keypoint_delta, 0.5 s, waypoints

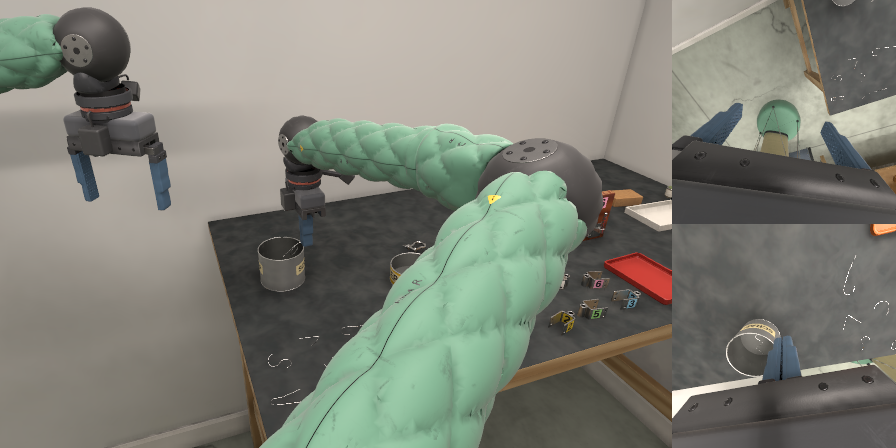R -62 499 863, 0 100 -1, 36 0 -93, 1. L -307 302 649, 0 100 0, 97 0 -25, 110. Camera 631, 0 47 88, 100 1 0

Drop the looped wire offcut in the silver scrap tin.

R459557553503501507497501496 L499501501499499499499500499
